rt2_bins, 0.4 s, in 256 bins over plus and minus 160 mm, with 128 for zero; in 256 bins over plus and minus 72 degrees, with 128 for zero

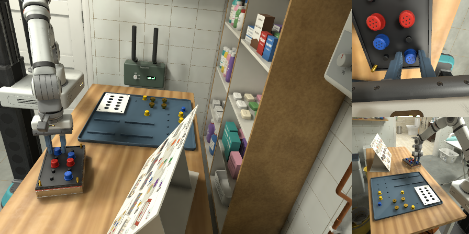R 299 -516 57, 0 0 -100, -97 -25 0, 29. Base. Camera 643 -1196 614, 4 86 -50, 99 1 10

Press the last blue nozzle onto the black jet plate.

0 151 164 162 128 128 128 189 128 128 128
